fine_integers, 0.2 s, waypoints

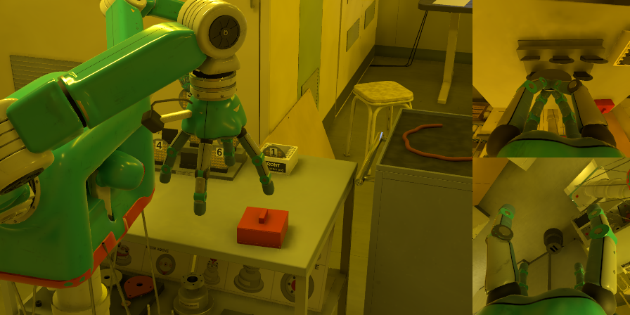R 417 -312 1355, 0 0 -100, -1 100 0, 126, tips 0 -73 123, 72 0 123, 0 72 123, -72 0 123. L 15 749 1095, -1 -19 -98, 73 66 -14, 1, tips 0 7 122, 7 0 123, 0 -7 122, -7 0 122. Base. Camera 664 -1104 1777, -24 87 -42, 97 26 -1
41701,-31158,135523,125,-31408,-17,12610,0,-7261,12319,7240,0,12327,0,7240,12327,-7241,0,12326,1496,74902,109520,12289,28044,-2797,60,0,700,12207,667,0,12254,0,-700,12246,-691,0,12242,0,0,0

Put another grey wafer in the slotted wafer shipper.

41743,-31132,135508,126,-31397,-19,12610,0,-7253,12323,7235,0,12329,0,7235,12329,-7235,0,12329,6746,74331,109805,12488,28163,-2253,0,0,-292,11626,-799,0,11300,0,794,11329,797,0,11329,1,0,-1
